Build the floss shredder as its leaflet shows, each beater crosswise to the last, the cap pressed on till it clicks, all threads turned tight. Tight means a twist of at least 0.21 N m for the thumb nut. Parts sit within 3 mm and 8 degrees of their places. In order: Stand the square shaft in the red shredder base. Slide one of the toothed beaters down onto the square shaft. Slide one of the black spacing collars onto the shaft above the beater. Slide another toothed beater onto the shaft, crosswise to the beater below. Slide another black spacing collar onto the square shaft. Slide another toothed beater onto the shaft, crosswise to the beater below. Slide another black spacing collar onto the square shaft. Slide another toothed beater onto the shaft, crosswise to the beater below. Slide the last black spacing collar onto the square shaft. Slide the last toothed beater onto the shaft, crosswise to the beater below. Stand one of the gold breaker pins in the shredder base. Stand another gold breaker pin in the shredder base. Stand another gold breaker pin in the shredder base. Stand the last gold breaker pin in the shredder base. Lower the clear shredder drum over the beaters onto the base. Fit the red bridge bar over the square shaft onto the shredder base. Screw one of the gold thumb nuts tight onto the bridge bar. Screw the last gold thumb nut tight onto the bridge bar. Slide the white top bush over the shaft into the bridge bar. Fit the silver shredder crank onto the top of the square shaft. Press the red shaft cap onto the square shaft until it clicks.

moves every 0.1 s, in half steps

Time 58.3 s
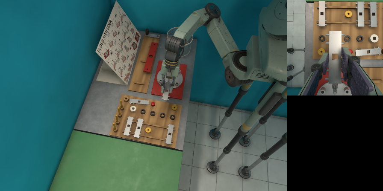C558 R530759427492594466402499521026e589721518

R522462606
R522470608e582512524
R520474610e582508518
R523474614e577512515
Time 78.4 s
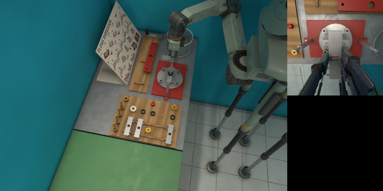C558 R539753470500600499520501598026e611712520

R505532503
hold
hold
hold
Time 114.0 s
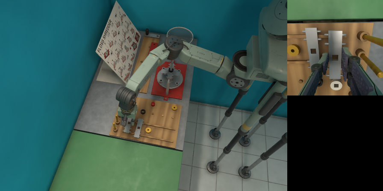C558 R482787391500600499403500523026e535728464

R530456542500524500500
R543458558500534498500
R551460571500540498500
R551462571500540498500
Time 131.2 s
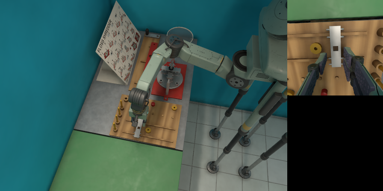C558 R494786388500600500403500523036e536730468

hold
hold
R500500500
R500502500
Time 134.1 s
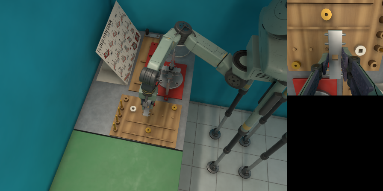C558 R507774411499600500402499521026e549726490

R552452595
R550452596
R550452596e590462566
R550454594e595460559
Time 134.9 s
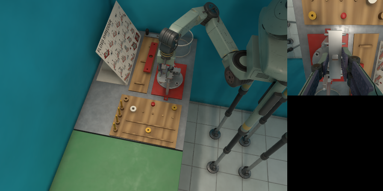C558 R528755450499600499402499521026e587717516

R552462595e601492530
R544476582e594490521
R536492569e581488512
R522520543e550506511
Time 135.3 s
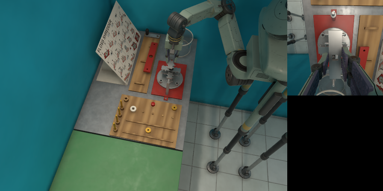C558 R538750467500600499402500520026e607714520

R511540521e524520511
R501532506
R500510502
hold
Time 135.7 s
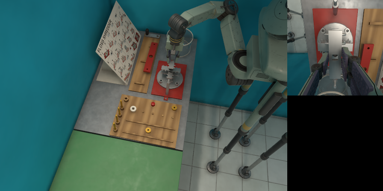C558 R539756470500600500402500520026e610717522

hold
R498508500
R498516500
R500520500
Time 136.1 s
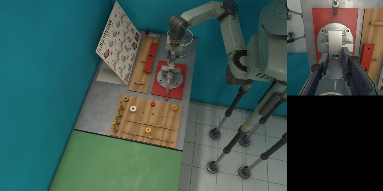C558 R539757470500600500402500520026e610718522

R500518500
R500516502
R500520500
R500526500
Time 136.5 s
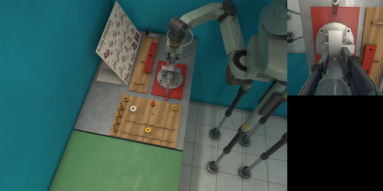C558 R539762470500600500402500520026e610720523

R500532500
R500534500
R500530500
R500522500
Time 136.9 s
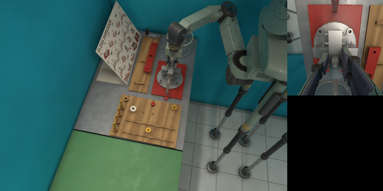C558 R539768470500600500402500520026e610723524

R500514500
hold
hold
hold
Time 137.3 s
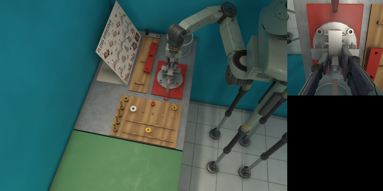C558 R539770470500600500402500520026e610724524

R500502500502500500510
R500502500502500500508
hold
hold
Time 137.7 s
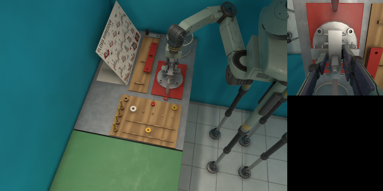C558 R539770470500600500402500520034e610724524

R500494500
R500462500
R500428500
R495414497
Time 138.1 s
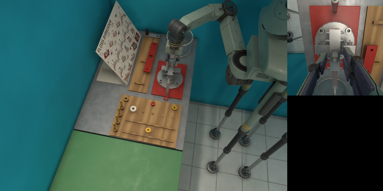C558 R539761470500600500402500520034e610721523

R488422490
R468454474500508500500
R445484457500516500497
R427510444500522500500
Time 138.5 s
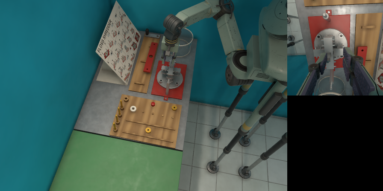C558 R531753464500600500404500527032e602713519

R416522435500524500500
R411526432500526500500
R409528430498526502500e400496454
R409528430498526502500e402506450
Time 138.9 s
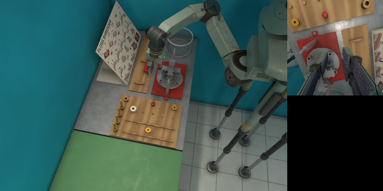C558 R512758450500600500410500544031e582709510

R409528430500524502500e405508445
R409528430500524502497
R411528430500526502500
R409528430500526502500
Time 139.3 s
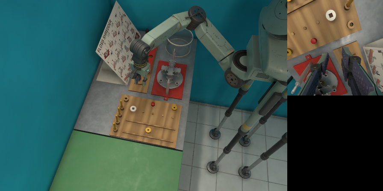C558 R494763436501600500420500559028e563710497

R409528428500526502500
R409528428498526502500
R411528432499524504500
R425524444500520502500
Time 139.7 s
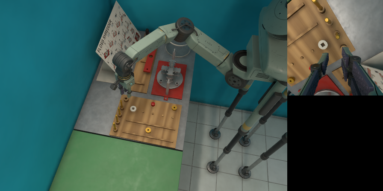C558 R476769421501600500431500572028e547714480

R443520458500516502497
R468510476500510502500
R489506492500504502497
R498502500
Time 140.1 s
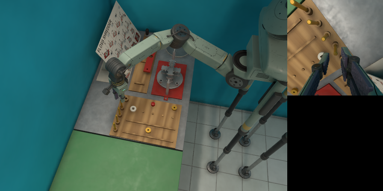C558 R470771417500600500435500576025e542716472

hold
hold
hold
R500518500
R500536500
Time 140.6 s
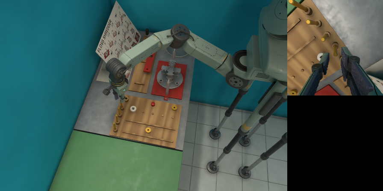C558 R470773417500600500435500576025e542717472

R500542500
R500530502
R500520502
R500512500
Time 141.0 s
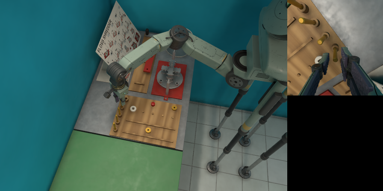C558 R470779417500600500435500576025e541720473

R500506500
hold
R500500500500500500475
hold
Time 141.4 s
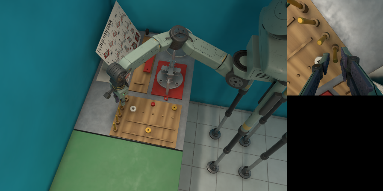C558 R470779417500600500435500576022e541720473

hold
hold
hold
hold
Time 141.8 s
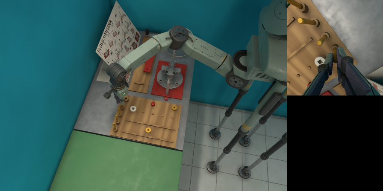C558 R470779417500600500435500576007e541720473

hold
hold
R500482500
R502464502
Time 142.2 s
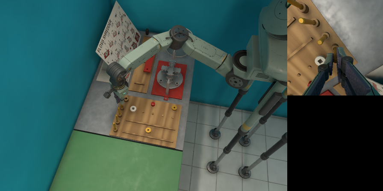C558 R470777417500600500435500576007e541720473

R505444503
R510438513
R527444530
R546460550
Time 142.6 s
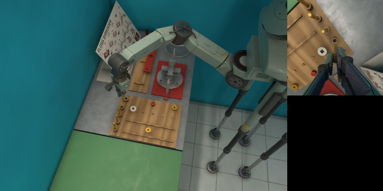C558 R474766421499600500435499576007e544714475

R560474566
R570478577e561494584
R572480580e561510584
R573480582e568508581
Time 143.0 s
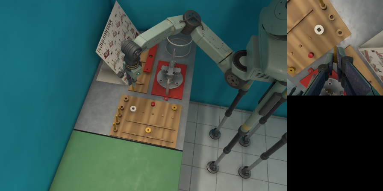C558 R488761437499600500435499576007e556712491

R573480582
R575480582
R575480582
R573480582
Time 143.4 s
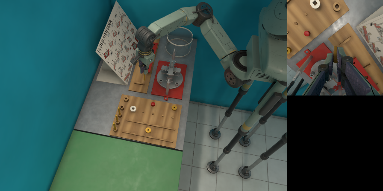C558 R503757453499600500435499576007e573711505

R573480582500498498500
R575480582
R572480580
R570484579
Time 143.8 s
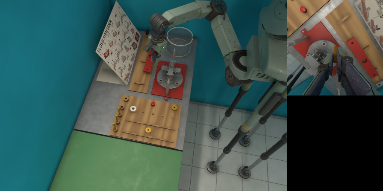C558 R518753470499600500435499576007e592712515

R563498572e587502526
R553518561e576508521
R541544549
R529564534
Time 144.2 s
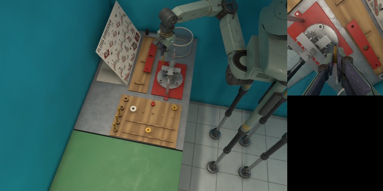C558 R529759482500600500435500576007e607714520

R517568518
R507558507
R500534500
hold
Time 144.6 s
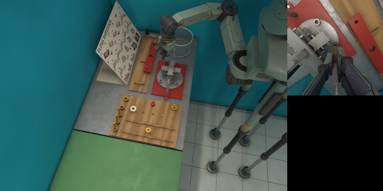C558 R530769483500600500435500576007e611720523

hold
hold
hold
R500508500
R498516500
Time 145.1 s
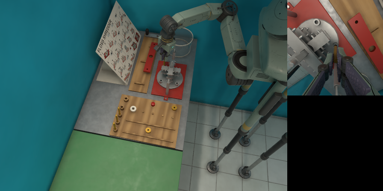C558 R530770483500600500435500576007e610720523

R498520500
R500520500
R500522500
R500522500
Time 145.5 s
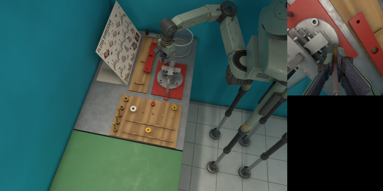C558 R530774483500600500435500576007e610722523

R500518500
R500512500
hold
R500502500
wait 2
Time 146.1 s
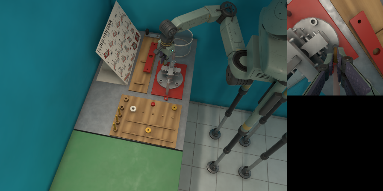C558 R530776483500600500435500576007e610724524

R500502500500500500510
R500502500500500500508
hold
hold
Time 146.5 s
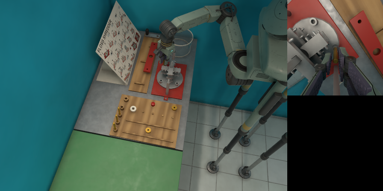C558 R530776483500600500435500576015e610724524

R500484500
R500454498
R493440491500502500500
R482446476500506500500
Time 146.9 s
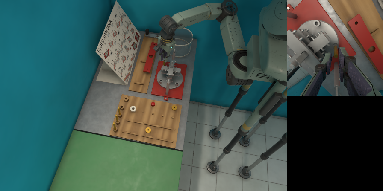C558 R529767482500600500435500576015e610720523

R465468457500512500503
R450490437500520500503
R438502424500524500500
R431506417500524500500
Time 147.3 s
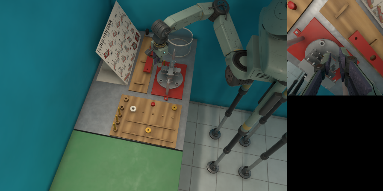C558 R518765469500600500447500585018e596714518

R434506419500524500500
R433508415500524500500e405502459
R433508415500526502503e403520458
R431508415498526502500e408516451
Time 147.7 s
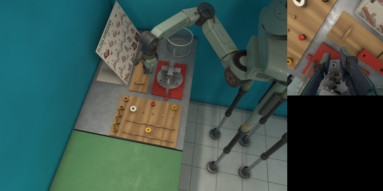C558 R504767452500600501463500593021e576714509

R431508415498524502500e417502441
R433506417500524502500e422498437
R433506415500524502500e425498430
R433506417500524502500
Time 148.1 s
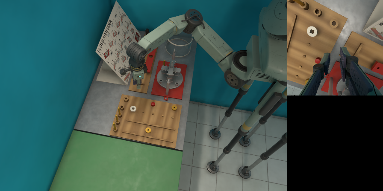C558 R490768434500600500479500598021e559714496

R431508415498526502503
R434506419498526502500
R434506419500524502503
R432506419500524502500
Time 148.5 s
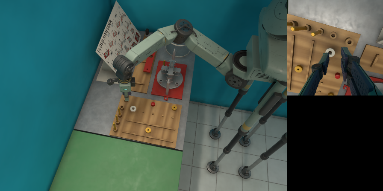C558 R476769417500600500497500600025e546715479

R438506424500522502500
R451506440500518502500
R468504462500510502500
R486502484498504502500
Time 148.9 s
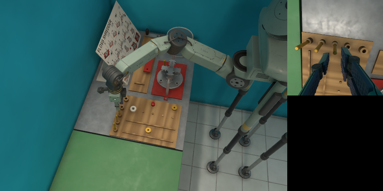C558 R468771406500600500508500600025e538718463

hold
hold
hold
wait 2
R498500502
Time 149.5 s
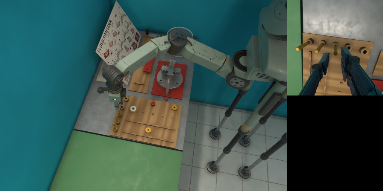C558 R468771406500600500508500600025e538718463

hold
hold
hold
R500518500
R502536500
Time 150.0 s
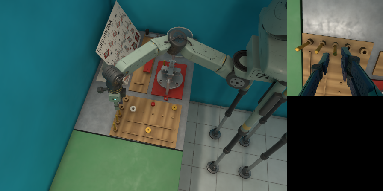C558 R467771406499600500508500600025e538718463

R502542500
R502532498
R502520498
R500512500
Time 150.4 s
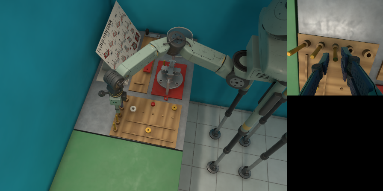C558 R468778406500600500508500600025e537721464

R500506500
R500502500
R500500500500500500475
R500500500
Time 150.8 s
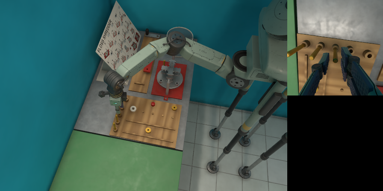C558 R468779406500600500508500600024e537721465

hold
hold
hold
hold
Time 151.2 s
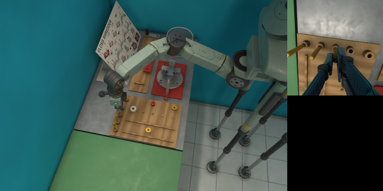C558 R468779406500600500508500600007e537721464

hold
hold
R500482500
R500464500
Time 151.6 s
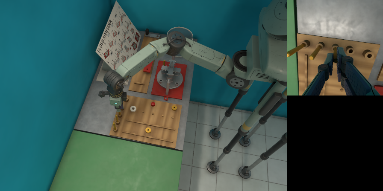C558 R468778406500600500508500600007e537721464

R505442503
R514432512
R535438531500502500500
R556450548500504498500
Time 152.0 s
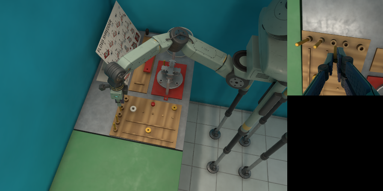C558 R471766409499600500508500600007e540715467

R570460563
R579464567500504498500e553482585
R583464571e555498589
R583464571502504498500e560496582
